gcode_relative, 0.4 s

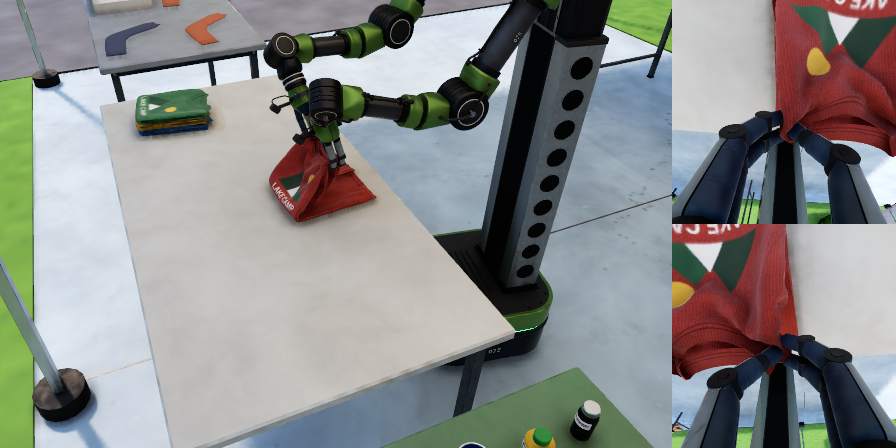R 600 32 143, -23 -4 -97, 19 -98 0, 0, tips 0 -9 144, 12 5 146, -12 4 146. L 567 190 144, -23 -5 -97, 19 -98 1, 0, tips 0 9 144, 12 -3 147, -12 -4 146. Base. Camera 811 1383 912, -16 -77 -62, -98 21 0

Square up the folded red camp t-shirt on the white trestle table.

T1 G91 G1 X-33.9 Y-8.5 Z-25.5 A0.0 B0.1 C0.0 S0.0
T2 G91 G1 X-33.9 Y-7.9 Z-25.9 A0.2 B0.3 C0.0 S0.0
